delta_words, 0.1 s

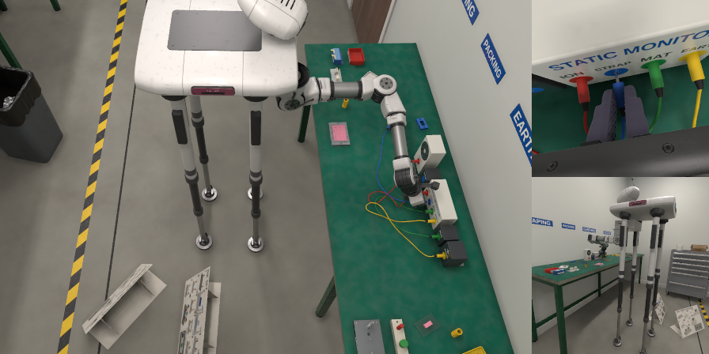R 669 1531 812, 57 82 3, 5 -1 -100, 11. Base. Camera 2375, 3 86 51, 100 -3 0

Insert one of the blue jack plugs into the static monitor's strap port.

R right 6 tipaway 0 close 11 B500500500
